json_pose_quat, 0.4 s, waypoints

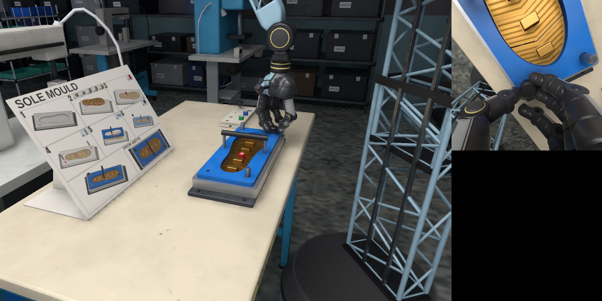R 351 -116 74, 0 -1 -100, 39 -92 1, 18, tips 0 -19 175, 30 12 178, 0 22 178, -30 -4 172. Camera 773 834 454, -23 -88 -42, -97 26 0
{"arm": {"position": [0.351, -0.116, 0.074], "rotation": [0.004, 0.980, 0.201, -0.003], "gripper": 0.018, "thumb": [0.000, -0.019, 0.175], "index": [0.030, 0.012, 0.178], "middle": [0.000, 0.022, 0.178], "ring": [-0.030, -0.004, 0.172]}}

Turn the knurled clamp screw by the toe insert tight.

{"arm": {"position": [0.352, -0.108, 0.075], "rotation": [0.002, 0.959, -0.282, -0.004], "gripper": 0.004, "thumb": [0.000, 0.007, 0.162], "index": [0.030, -0.003, 0.171], "middle": [0.000, 0.004, 0.171]}}
